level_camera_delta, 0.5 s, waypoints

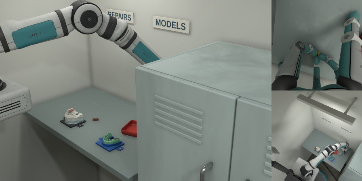R 114 695 1250, 0 100 0, -30 0 95, 7, tips 0 -11 133, 107 -35 134, 7 10 133, -7 9 133, -110 -36 132. Base. Camera 695, -1 37 93, 100 2 0

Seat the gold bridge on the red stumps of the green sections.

R485453493499525500493t500504497i497501502m497497497r502499498l510503507 B500500500
